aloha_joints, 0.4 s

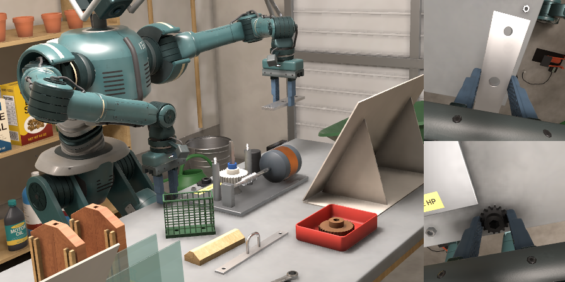R joints 94 39 -111 123 -98 73 -94, 350 -126 17, 1 1 -100, -1 -100 -1, 37. L joints 110 68 -100 111 100 -96 -48, 410 323 171, -1 0 -100, -100 1 1, 40. Torso joints 312. Base. Camera 1487 -1333 625, -61 75 -27, 78 62 -6
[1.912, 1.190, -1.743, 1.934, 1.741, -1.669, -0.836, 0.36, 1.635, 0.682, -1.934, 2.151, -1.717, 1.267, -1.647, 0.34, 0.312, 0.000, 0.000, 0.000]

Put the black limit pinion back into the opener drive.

[1.914, 1.189, -1.742, 1.933, 1.743, -1.672, -0.836, 0.27, 1.776, 0.704, -1.859, 2.186, -1.538, 1.348, -1.673, 0.00, 0.311, 0.000, 0.000, 0.000]
